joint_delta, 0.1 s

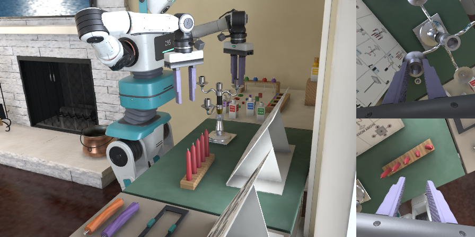R joints 140 57 -122 126 -63 85 95, 340 -241 1080, 0 0 -100, -57 -82 0, 44. L joints 105 32 -90 105 -75 94 -44, 419 110 1065, 0 0 -100, -89 46 0, 28. Torso joints 399. Base. Camera 857 -1291 1426, -44 83 -34, 89 45 -5

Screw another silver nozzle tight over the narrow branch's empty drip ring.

R501501500501500500500500 L479499527502487518233489 B500500500
